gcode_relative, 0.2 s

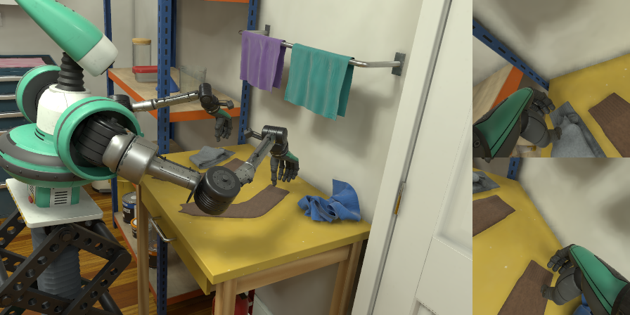R 657 -199 913, 0 0 -100, 93 36 0, 36, tips 15 21 124, 21 72 125, 4 72 125, -12 73 122, -28 75 110. L 682 173 941, 0 0 -100, -95 -32 0, 36, tips 15 -21 124, 21 -73 125, 4 -73 125, -12 -73 122, -28 -75 110. Base. Camera -272 -1127 1515, 58 72 -38, 80 -60 7

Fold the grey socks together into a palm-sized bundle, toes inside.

T1 G91 G1 X0.0 Y0.0 Z0.0 A0.0 B0.0 C0.0 S35.4
T2 G91 G1 X-7.9 Y-2.0 Z0.6 A0.3 B-0.7 C-1.3 S45.4
T2 M100 (thumb) 0.2 5.3 -0.2
T2 M100 (index) 0.0 -5.8 -0.3
T2 M100 (middle) 0.0 -6.0 -0.2
T2 M100 (ring) 0.0 -5.8 0.1
T2 M100 (little) -0.4 -6.2 0.3
